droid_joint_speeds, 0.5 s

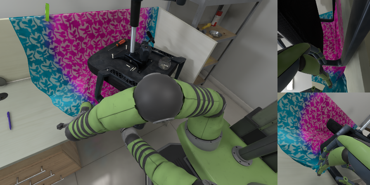R joints -17 55 -51 99 -45 54 135, 530 -562 118, -15 -30 -94, -42 -85 33, 2, tips 13 18 147, 22 36 141, 4 35 141. L joints -38 90 20 76 -55 -42 -65, 426 -538 104, 53 -79 -32, 73 61 -31, 55, tips 15 -6 146, 23 -76 144, 6 -76 144. Torso joints 473. Camera 537 -124 785, -39 -52 -76, -87 49 11

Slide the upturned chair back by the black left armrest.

[-0.13, 0.00, -0.03, 0.09, -0.02, 0.13, 0.12, 1.00, 0.000, 0.000, 0.000, 0.000, 0.000, 0.000, 0.000, 0.000, 0.000, 0.01, 0.01, 0.03, 0.07, 0.31, -0.18, -0.26, 0.53, 0.000, 0.000, 0.000, 0.000, 0.000, 0.000, 0.000, 0.000, 0.000, -0.001]
